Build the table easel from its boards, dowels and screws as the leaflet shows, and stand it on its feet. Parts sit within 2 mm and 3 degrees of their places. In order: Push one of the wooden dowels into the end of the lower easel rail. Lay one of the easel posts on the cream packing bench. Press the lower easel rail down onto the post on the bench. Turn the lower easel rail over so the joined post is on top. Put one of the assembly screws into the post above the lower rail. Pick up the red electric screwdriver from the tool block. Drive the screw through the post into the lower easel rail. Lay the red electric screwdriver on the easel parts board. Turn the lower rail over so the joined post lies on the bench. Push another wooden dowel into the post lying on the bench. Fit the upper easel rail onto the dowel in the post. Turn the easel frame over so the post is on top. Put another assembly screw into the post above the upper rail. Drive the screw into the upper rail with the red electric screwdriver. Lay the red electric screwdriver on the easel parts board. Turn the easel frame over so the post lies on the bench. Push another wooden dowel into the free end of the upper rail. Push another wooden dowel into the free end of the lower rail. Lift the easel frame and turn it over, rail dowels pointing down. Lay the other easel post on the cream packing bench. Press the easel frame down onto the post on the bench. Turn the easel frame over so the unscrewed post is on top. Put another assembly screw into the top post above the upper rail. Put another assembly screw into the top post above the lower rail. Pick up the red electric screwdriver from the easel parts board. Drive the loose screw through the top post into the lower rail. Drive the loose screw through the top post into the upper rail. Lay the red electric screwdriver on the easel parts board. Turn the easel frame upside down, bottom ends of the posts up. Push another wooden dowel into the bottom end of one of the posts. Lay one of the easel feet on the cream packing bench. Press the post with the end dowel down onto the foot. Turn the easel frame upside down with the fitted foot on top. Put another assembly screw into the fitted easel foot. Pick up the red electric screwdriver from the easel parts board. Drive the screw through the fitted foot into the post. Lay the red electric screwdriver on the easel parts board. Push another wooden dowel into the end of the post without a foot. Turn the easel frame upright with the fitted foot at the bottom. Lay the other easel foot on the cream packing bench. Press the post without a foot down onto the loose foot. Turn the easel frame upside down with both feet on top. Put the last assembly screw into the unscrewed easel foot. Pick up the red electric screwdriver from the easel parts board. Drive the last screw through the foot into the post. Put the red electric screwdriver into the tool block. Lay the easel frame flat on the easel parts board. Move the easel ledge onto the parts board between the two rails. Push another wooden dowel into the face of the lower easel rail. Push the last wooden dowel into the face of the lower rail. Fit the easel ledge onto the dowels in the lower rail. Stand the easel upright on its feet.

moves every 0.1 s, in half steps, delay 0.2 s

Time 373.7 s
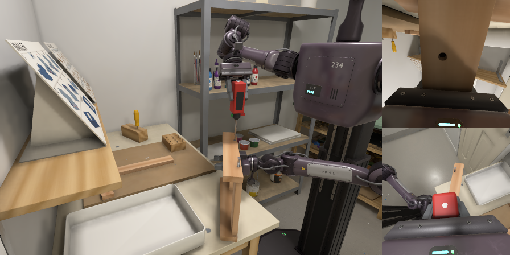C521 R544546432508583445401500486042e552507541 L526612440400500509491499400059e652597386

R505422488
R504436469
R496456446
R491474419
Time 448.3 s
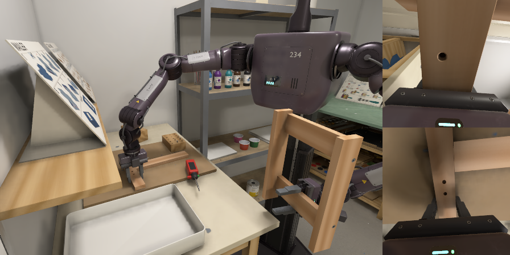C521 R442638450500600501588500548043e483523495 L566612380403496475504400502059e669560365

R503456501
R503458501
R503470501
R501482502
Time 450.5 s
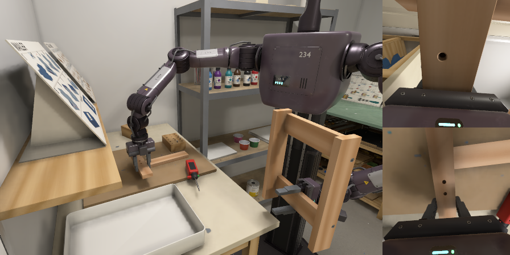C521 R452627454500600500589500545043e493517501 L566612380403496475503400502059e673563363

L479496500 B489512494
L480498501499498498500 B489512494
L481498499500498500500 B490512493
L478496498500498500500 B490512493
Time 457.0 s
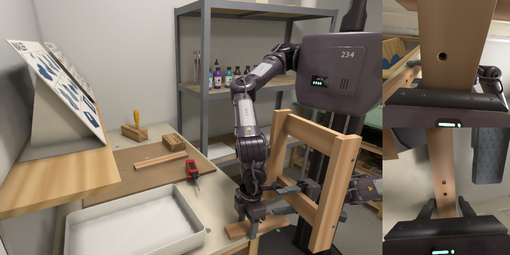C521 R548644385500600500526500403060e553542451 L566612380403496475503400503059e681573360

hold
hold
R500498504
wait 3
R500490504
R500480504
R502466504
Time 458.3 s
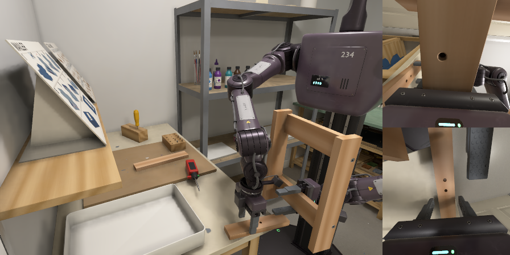C521 R548635385500600500525500403060e549537454 L566612380403496475503400503059e681573360

R512402505500510500500e480430501
R512400505501512497460e486416498
R513398507501512497464e490408498
R513398507500512500500e498408501
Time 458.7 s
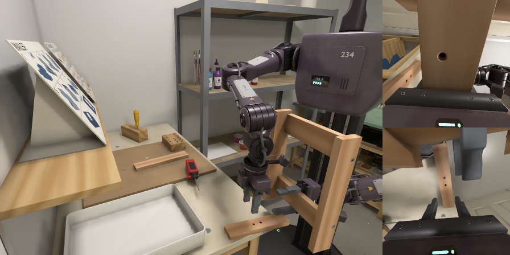C521 R550615385500600500519500402029e543522456 L566612380403496475503400503059e681573360

R513398507500512500500e504408500
R514396504502512499500e513404500
R514396504502512499500e521404500 L500494504
R514398506500512500500e527406504 L494492510
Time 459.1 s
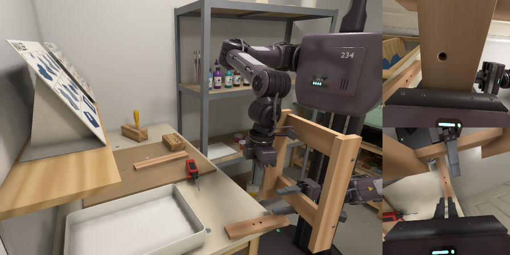C521 R552593386500600500509500400000e544501457 L566612380403496475503400503059e681573360

R512398505500512500500e533406507 L486486521
R513398507502512499500e542408507 L469490541
R513400507500512500500e548414509 L452500559
R510412506500510500500e544432511 L441510572
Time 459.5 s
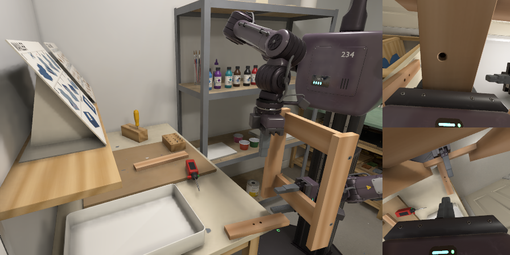C521 R555570386500600500500500400000e551480460 L563611382403496475503400503059e678574362

R507426505500508500500e532456506 L437514578
R506448503500506500500e523474501 L438516580
R506468503e518482500 L439518577501500497500
R504484503500502500500 L446516569
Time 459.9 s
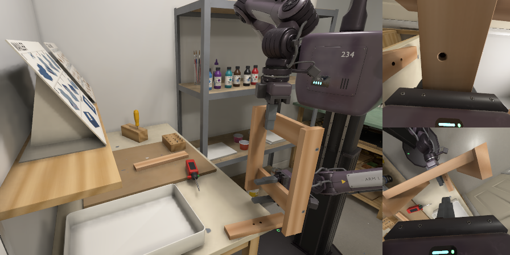C521 R557552387500600500493500400000e558468462 L550614398403496475503400503059e665582376

L455510560
L469506541
L483502524
L495500512
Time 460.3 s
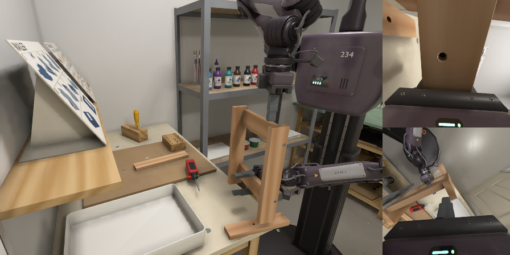C521 R557549387500600500491500400000e559467463 L538617411403496475503400503059e655585389

hold
hold
hold
hold
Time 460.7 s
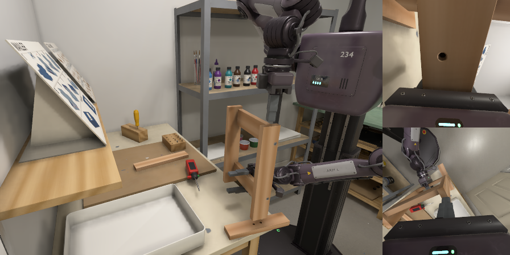C521 R557550387500600500491500400000e559467463 L536618413403496475503400503059e654585391

hold
hold
R504500500
hold
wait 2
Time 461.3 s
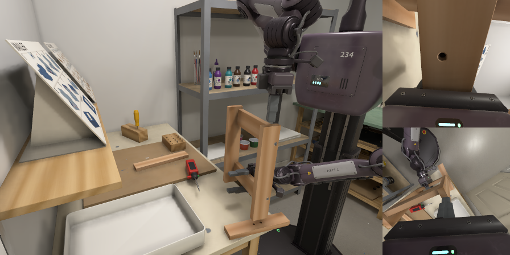C521 R557550387500600500491500400000e559467462 L536618413403496475503400503059e654585391

R506500503 L503498501
R511502503 L502500499
R515506503 L500504500502500499500
R517510502499500498500 L500506500
R517514502 L501508502
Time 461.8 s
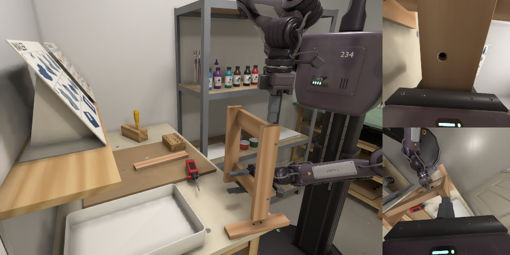C521 R558550387500600500491500400000e559467462 L536618413403496475503400503059e654585391

R515514503 L501508502
R510512502 L501504502
R505510502 L502502499
R504510503 L502500499
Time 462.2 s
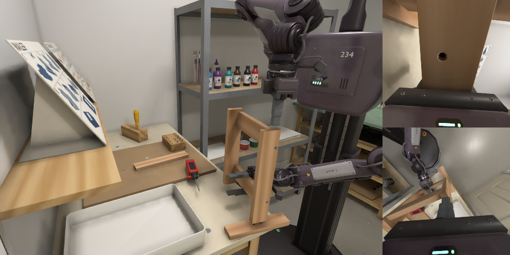C521 R561553388501600500491500400000e557469462 L536621413403496475503400502059e654585393

R503508501 L503500501
R503504501 L501498502
R504502503
hold
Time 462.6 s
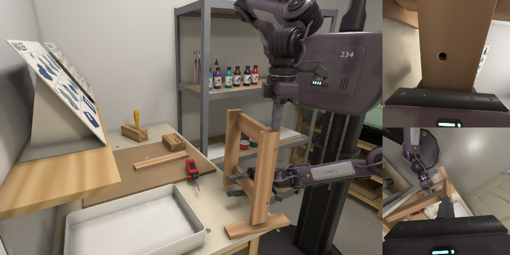C521 R561556387501600500491500400000e557470462 L536622413403496475503400502059e654585393

hold
L503496501500500500500
hold
hold
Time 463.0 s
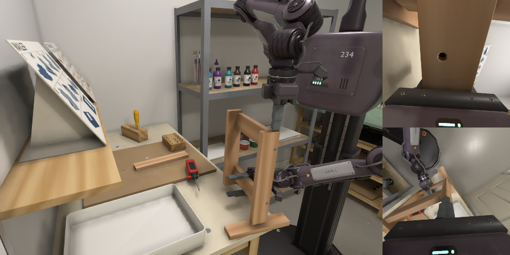C521 R561556388501600500491500400000e557470462 L536622413403496475503400502059e654585393

R503500501 L501498502502500499500
hold
R503502501
R503504501
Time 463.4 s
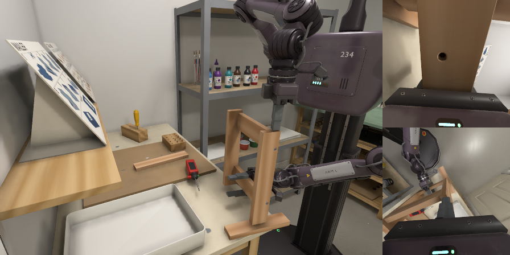C521 R561556388501600500491500400000e557470462 L536622413403496475503400502059e654585393

R502506504
R502506504
R503506501
R504508503
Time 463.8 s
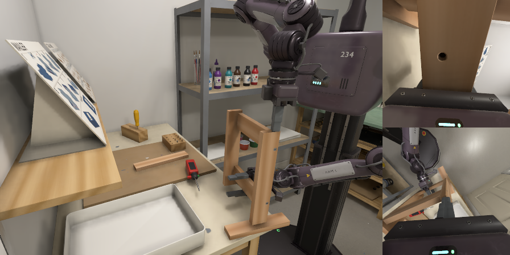C521 R561557388501600500491500400000e556470462 L536622413403496475503400502059e654585393

R504510503 L501498502
R502514504 L500498500
R502518504 L500500500
R502520504 L501500502
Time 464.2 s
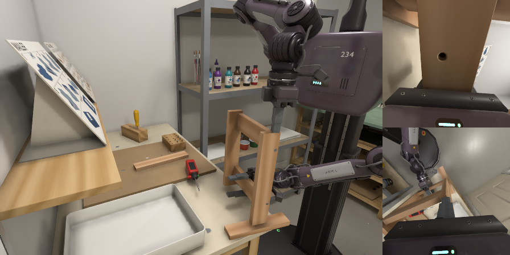C521 R561558387500600500491500400000e556471461 L536622413403496475503400502059e653585394

R502522504 L501498502
R502524504 L501498502
R503526505
R503526505
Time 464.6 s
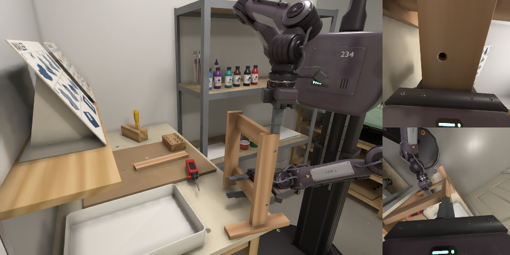C521 R561559387500600499491499400000e556471461 L536623413403496475503400502059e653585394

R503528505
hold
R503530505
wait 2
R503526505
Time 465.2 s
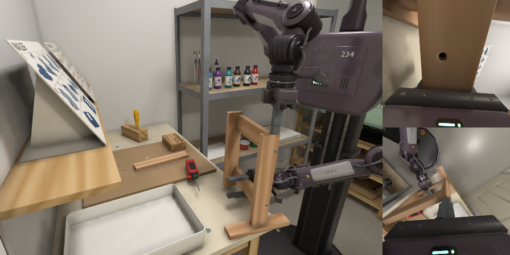C521 R561559387500600499491499400000e556472461 L536623413403497475503400502059e653585394

R503520505
R503510505
R505498504
R505486504
R505476504
R505476504
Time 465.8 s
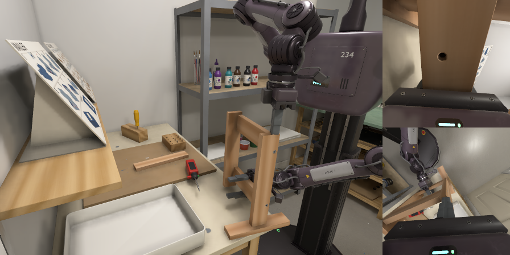C521 R561559387500600500491500400000e556471461 L536623413403497475503400501059e653586394

R505484502
R504492500
hold
L502498499
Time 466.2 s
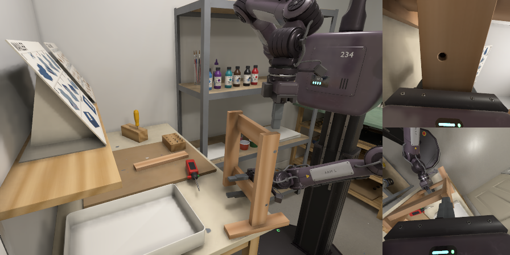C521 R561555388501600500491500400000e557470462 L536623413403496475504400501059e653585394

hold
hold
L503496501498500501500
hold
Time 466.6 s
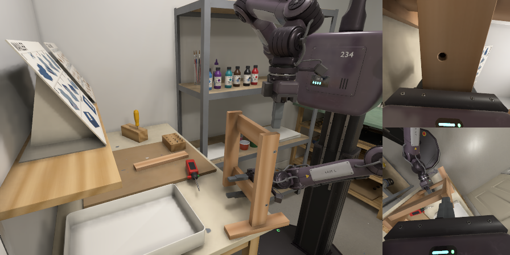C521 R561555388501600500491500400000e557469462 L536623413403496475503400501059e653585394

hold
hold
Le487494493
Le474488484
Le466484482
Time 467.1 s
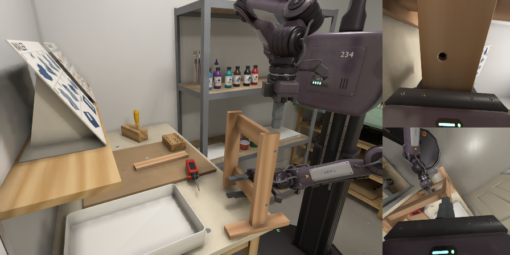C521 R561555388501600500491500400000e557469462 L536623413403496475504400502059e652585394

Le464484483
Le462482484
Le461480486
Le462480488
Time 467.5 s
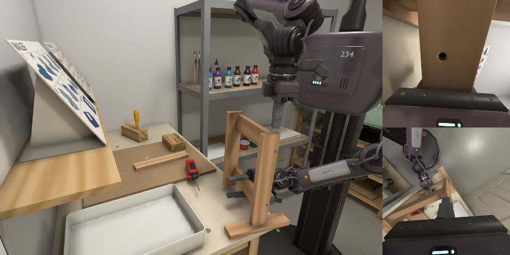C521 R561555387501600500491500400000e557469462 L536623413403496475504400502059e645581390

Le463480490
Le464478492
L501496502500502500500e463478494
L500496500e472482494
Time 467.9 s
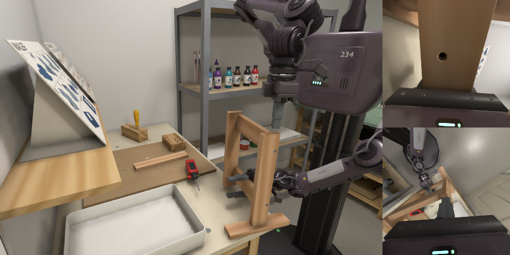C521 R561555388501600500491500400000e557469462 L536623413403496474504400502059e638577389

Le486492498
hold
hold
R505492502
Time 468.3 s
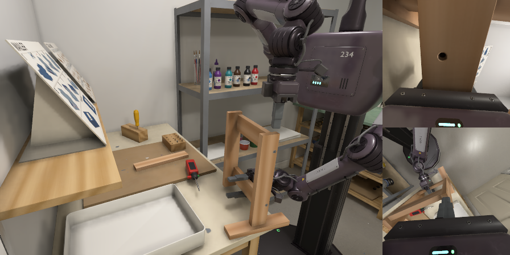C521 R561555388501600500491500400000e557469462 L536623413403496475503400502059e634575388

R502484504500500500520e509490500
R496478514500502500500
R488474529500506500500
R475478551500512500500e492482545
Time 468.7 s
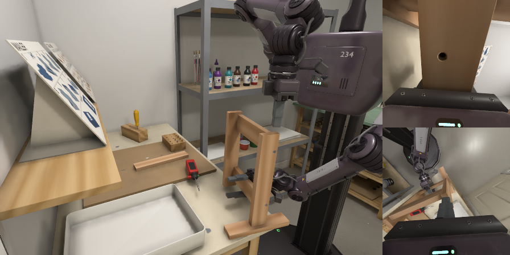C521 R561553388501600500491500400000e557467464 L536623413403496475504400502059e634575388

R465484570500518500500e490478562
R460490584500522500500e480488574
R455496591500522500500e474500579
R454500594502522499500 L503496501
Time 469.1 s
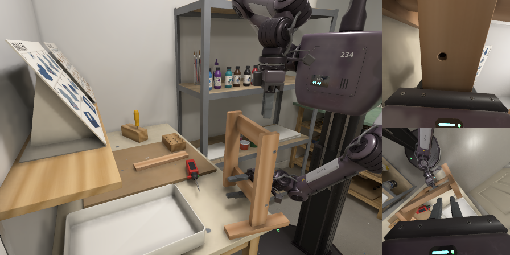C521 R554549400501600500481500402020e554464478 L536623413403496475503400502059e634575388

R454504592503524501500
R456510589501524502500
R458516588500522500500
R460526587502524499500e489522569
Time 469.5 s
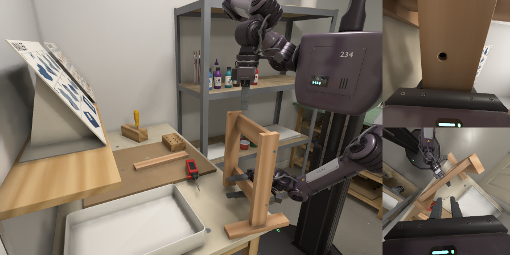C521 R543549420501600500463500407020e549466497 L536623413403496475503400502059e634575388

R460534582501524502500e492524563 L503492501
R460540580501522502500e490532559 L503476501503500501500
R462546579501522502500e491538557 L504458498507500501500e505494470
R462550579501524502500e489546557 L503436496522500502500e514496454
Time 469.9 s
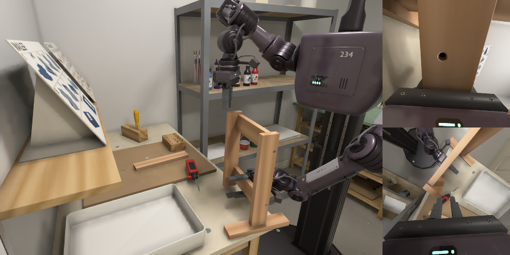C521 R533556439501600500447500415020e546472513 L536623413403496475504400501059e634574387

R462550579500524500500 L503420496536500508500e522496452
R462552579500524500500 L503412496545500513500e531502461
R462552579501524502500 L504416498549500512500e544510472
R462550579503522501500 L504428495552502513500e540512481
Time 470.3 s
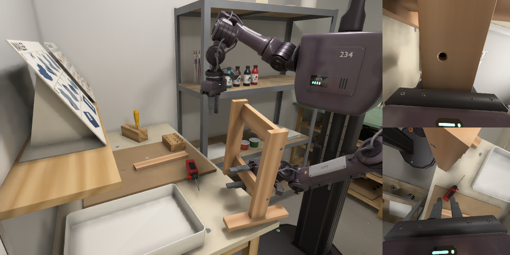C521 R523568456501600499433500426020e545483527 L536609413403497474509403479059e640574377

R461550577501522502500e504556543 L504444495552500513500
R461552577501524502500e505568545 L504464495549500512500
R462552579501524502500e509570543 L503478496549500511500
R462552579501522502500e511562535 L503486496549500511500
